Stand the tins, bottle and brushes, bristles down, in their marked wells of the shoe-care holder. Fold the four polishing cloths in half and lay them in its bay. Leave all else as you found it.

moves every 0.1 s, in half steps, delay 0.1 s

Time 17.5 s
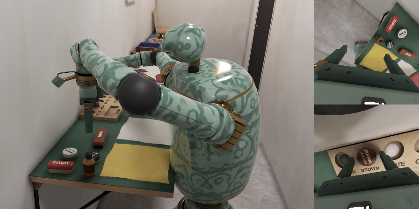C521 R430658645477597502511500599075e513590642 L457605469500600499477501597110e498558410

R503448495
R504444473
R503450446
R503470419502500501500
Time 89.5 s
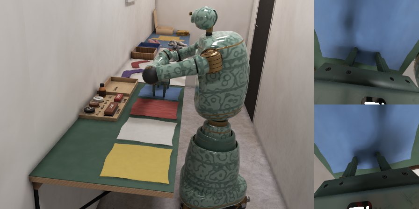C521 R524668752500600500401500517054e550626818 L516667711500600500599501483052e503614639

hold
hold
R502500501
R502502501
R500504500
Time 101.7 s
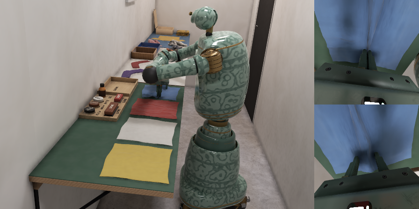C521 R523668751501600500401501517046e548626817 L516667711499600500599501483002e503613639

R500504500500500500494
hold
hold
hold
R500506500500500500494
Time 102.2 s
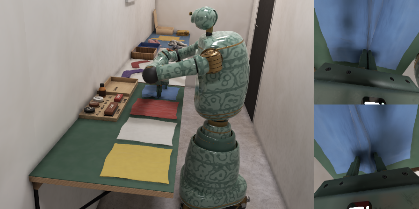C521 R523668751501600500401501517040e548626817 L516667711499600500599501483002e503613639

hold
hold
R500504500
R500504500500500500495
hold
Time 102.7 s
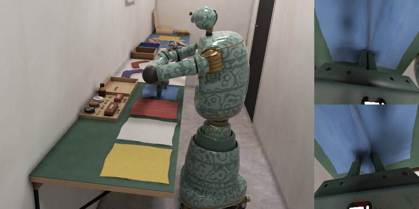C521 R523668751501600500401501517031e548626817 L516667711499600500599501483002e503613639

hold
R500506500
R500506500500500500494
hold
R500504500
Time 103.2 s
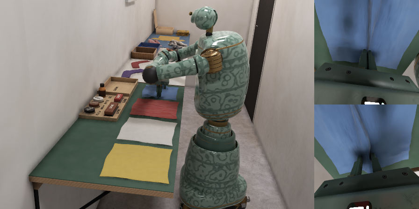C521 R523668751501600500401501517025e548626817 L516667711499600500599501483002e503613639

hold
R502506501500500500494
hold
R500504500
hold
R500506500500500500495
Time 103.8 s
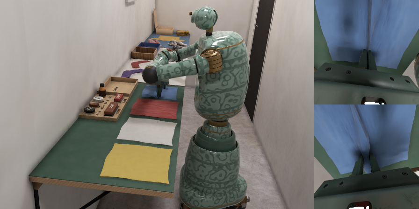C521 R523668751501600500401501517020e548626817 L516667711499600500599501483002e503613639

hold
hold
R502504501
R502504501500500500494
hold
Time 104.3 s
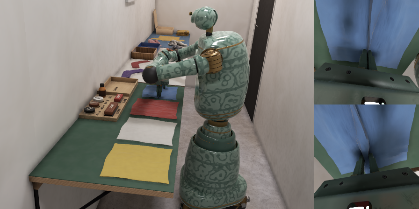C521 R523668751501600500401501517012e548626817 L516667711500600500599500483002e503613639

R500506500
hold
R500504500500500500495
hold
R500506500500500500495
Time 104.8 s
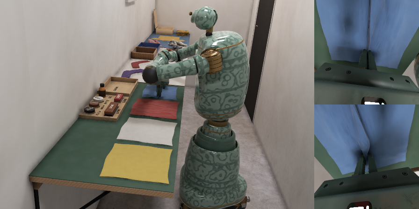C521 R523668751500600500401500516011e548626817 L516667711499600500599501483002e503613639

R500506500500500500495
R500504500500500500495
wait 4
R500496500 L501496498
R502484501 L501484498
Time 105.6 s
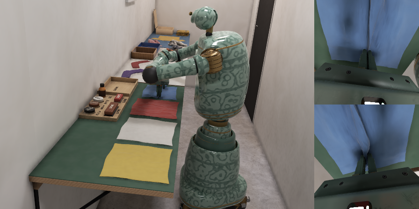C521 R523668751501600500401501516008e548625817 L516667711500600500599500483002e503613639

R502470501 L500468500
R502458501 L500456500
R500450500 L502448501
R500444500 L500444500
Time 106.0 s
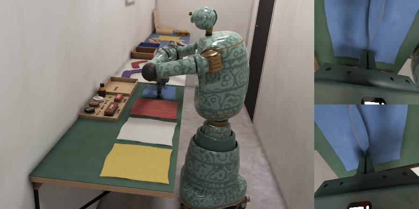C521 R523661751500600500401500516003e545619818 L516660711500600500599500483002e501606639

R502442501 L500442500
R502440501 L500442500
R502442501e484456499 L500442500e497460500
R503444500501502498500e485458497 L500442500
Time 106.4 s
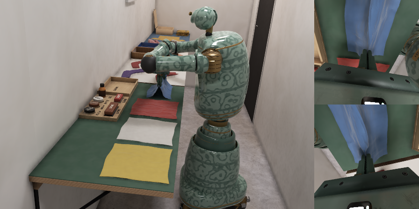C521 R523649751500600500401500517003e541608819 L516647711500600500599500483002e500596640

R501442498 L500442500
R500442500 L500442500
R502448501 L500448500501500498500
R500454500 L500452500
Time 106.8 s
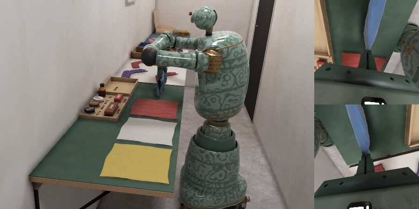C521 R523637751501600500402501517003e539598819 L516635711500600500599500483002e501586640

R500464500 L501464498
R501474498 L501474498
R503486500 L500486500
hold
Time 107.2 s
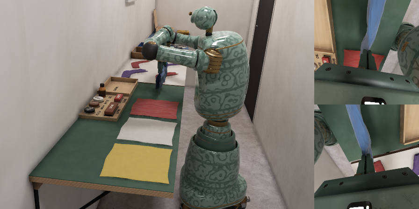C521 R523630751501600500402501518003e539593819 L516628711501600501599500483002e501581639

hold
hold
hold
hold
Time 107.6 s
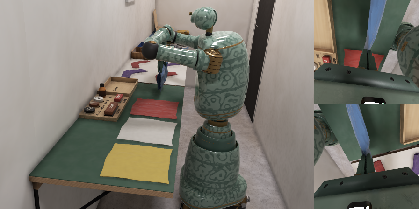C521 R523630751501600500402501517003e539593819 L516628711501600500599500483002e501581639

hold
hold
hold
hold
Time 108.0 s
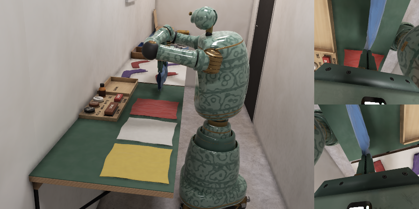C521 R523630751501600500402501517003e539593819 L516628711501600500599500483002e501581639

hold
hold
hold
hold
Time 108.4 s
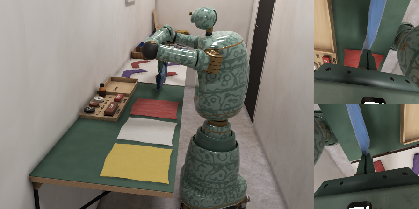C521 R523630751501600500402501517003e539593819 L516628711501600500599500483002e501581639

hold
hold
hold
hold
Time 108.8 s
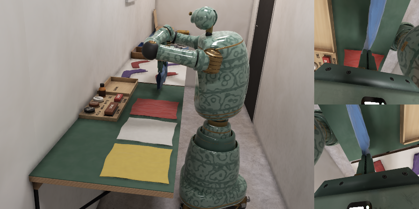C521 R523630751501600500402501517003e539593819 L516628711501600500599500483002e501581639

hold
hold
hold
hold
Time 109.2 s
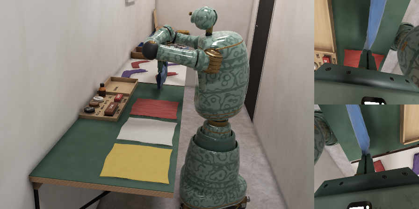C521 R523630751501600500402501517003e539593819 L516628711501600500599500483002e501581639

hold
hold
hold
hold
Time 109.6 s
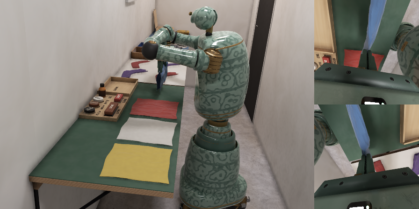C521 R523630751501600500402501517003e539593819 L516628711501600500599500483002e501581639

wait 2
R487498501502500504500 L488498499499500502500
R473496501503500507500 L474498499500500507500
R458496500500498510500 L460498499500500510500
R446496501501498513500e488516489 L450496499501498513500e499510494
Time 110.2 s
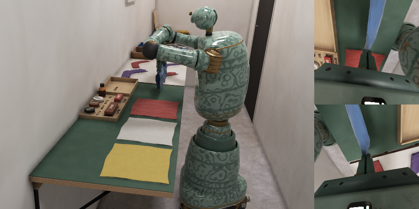C521 R519629751498600501402498517003e538593818 L512628711498600500598502483002e501581639

R434494500501498516500e484518484 L437494500502498514500
R427494500503498517500e484516481 L430496500503498517500
R425494499503498517500e484518481 L427496500502498518500
R426492502502498518500e483520479 L428494501502498518500
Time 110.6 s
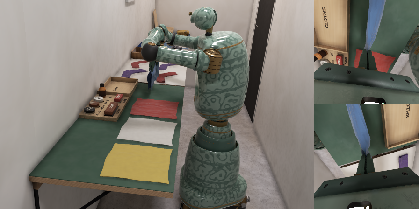C521 R505629751488599502402487515003e534597814 L498627711488599502598512485002e501584638

R426492502502498518500e483522479 L428494501502498518500
R424492501502498518500e483524476 L428494501502498518500
R424492501502498518500e482528473 L430494500502498518500
R424492501502498518500 L430494500503498519500
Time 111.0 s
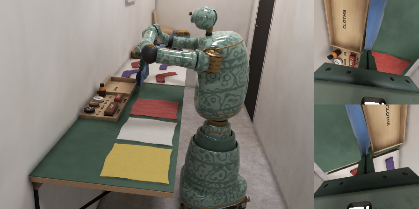C521 R489627751476597503404476514003e531602809 L483626711476597502596524486002e501587638

R424492501503498519500 L428494501503498519500
R424492501503498519500 L428494501503498517500
R426490502502498518500e483538461 L428494501503500517500
R426492502502498518500 L428494501502500518500
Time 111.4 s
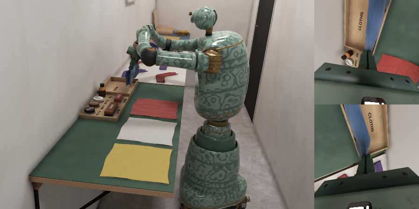C521 R473626751464593504407464511003e527608802 L468625711465593504593536488002e500591639

R426496502502498518500 L428498501503498519500
R430500502503498517500 L432502504502498518500
R439504504502500514500 L441504505502498514500
R449506503502500511500 L451506505501500508500
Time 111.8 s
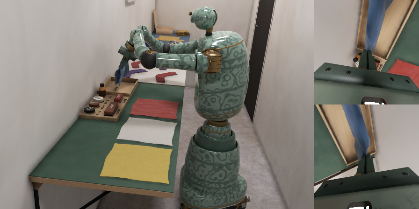C521 R458626752454589505412454509003e524615793 L453625711454589504588546490002e500595642

R453508504 L456508504501502506500
R455510505500500507500 L457512506501500506500
R456512504500500507500 L457514506501500506500
R458512505500500507500 L458514507500500507500
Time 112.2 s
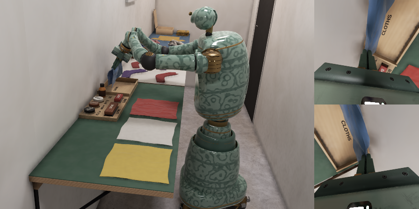C521 R448629753450587505414450509003e523617789 L443627712451587505587549490002e501597646

R461510504501500506500 L462512505501500508500
R465510505501500506500 L467510506
R472508502 L472508505
R479504502 L481506503500500503500
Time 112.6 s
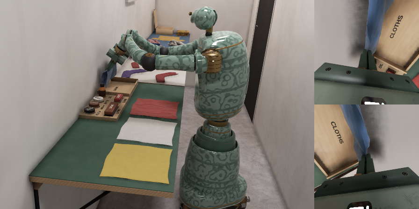C521 R439632754448585506415448509003e522617786 L435630713448585505585552490002e501599650

R490500500500500503500 L492502501
hold
hold
R502498501
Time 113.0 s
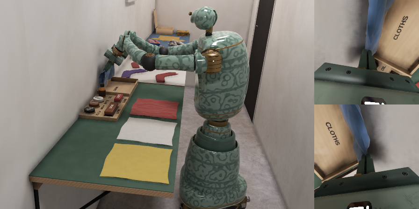C521 R437632754447585506416447509003e521616785 L433631713447585505584553491002e501599650

hold
hold
hold
hold
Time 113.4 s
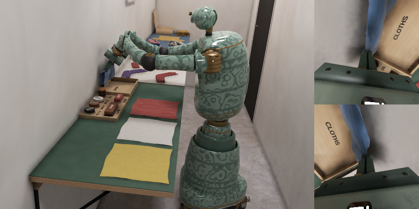C521 R437632754447585506416447509003e521616785 L433631713447585505584553491002e501599650

hold
hold
hold
hold
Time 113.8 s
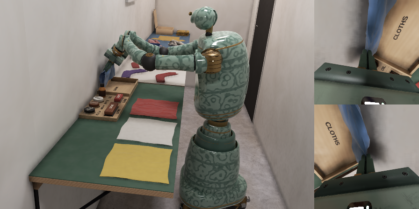C521 R437632754447585506416447509003e521616785 L433631713447585505584553491002e501599650

hold
hold
hold
hold
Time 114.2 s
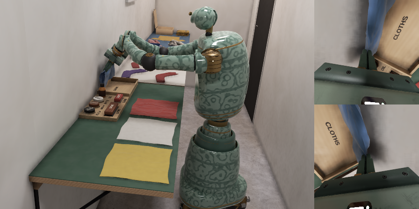C521 R437632754447585506416447509003e521616785 L433631713447585505584553491002e501599650

hold
hold
hold
hold
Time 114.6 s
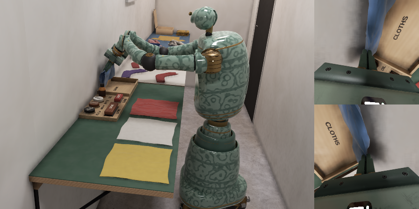C521 R437632754447585506416447509003e521616785 L433631713447585505584553491002e501599650

R504504501 L504504501
R507510500 L507510500
R511518498 L511518498
R514522498 L514522498502500501500
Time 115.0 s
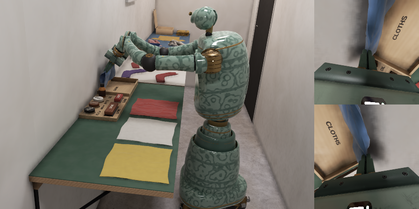C521 R439635754447585506416447509003e522618786 L434633713447585505584553491002e501600649

R518526498498500499500 L518526498
R521528498 L522528496
R524528497 L524528497
R526528498 L527528497
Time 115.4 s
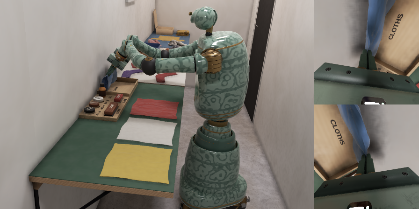C521 R443641753447585505416447509003e525623788 L438639713447584506584554491002e501605646

R526526498 L525526496
R527526497 L527526497
R527526497e518528505 L527526497
R527526497 L527526497
